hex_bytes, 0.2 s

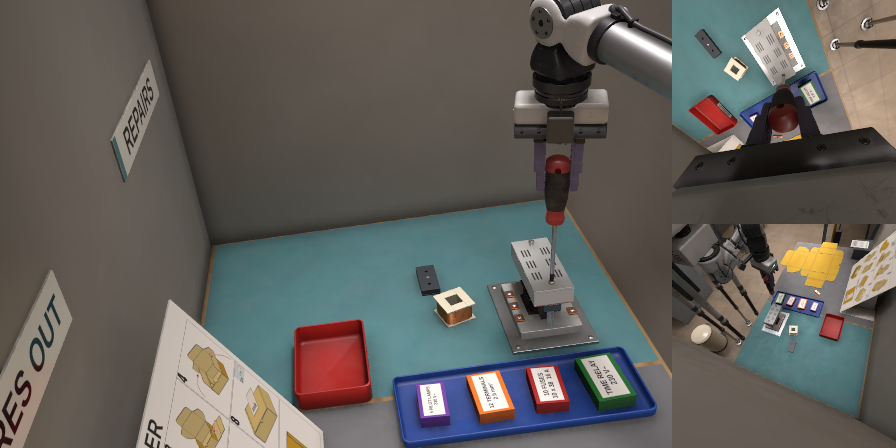R 233 509 861, 0 100 1, 97 1 -24, 31. Base. Camera 785, -7 53 84, 99 13 0

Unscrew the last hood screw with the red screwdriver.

7F27FE7F37F37F9D0FCD7800800800
